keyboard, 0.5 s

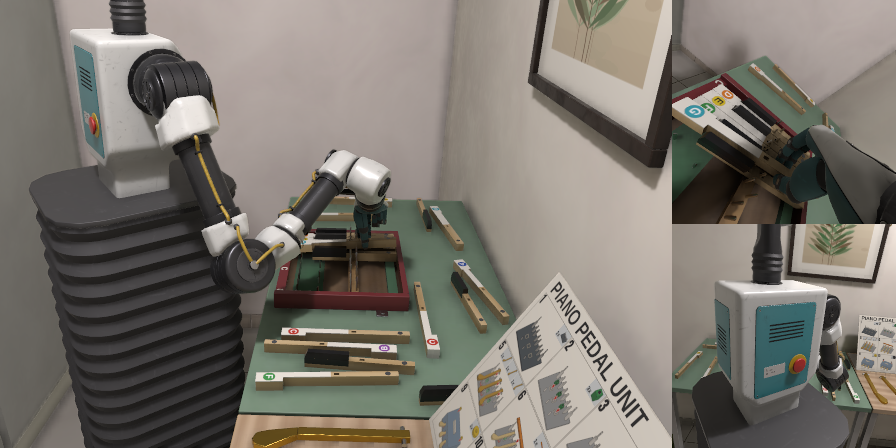R 77 599 1214, 7 100 3, 2 -3 100, 7, tips 14 36 124, 23 58 125, 6 58 125, -10 43 56, -22 42 51. Base. Camera 665, 1 42 91, 100 -2 0

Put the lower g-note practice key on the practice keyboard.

> f4 l1 x7 middle 0 1 1
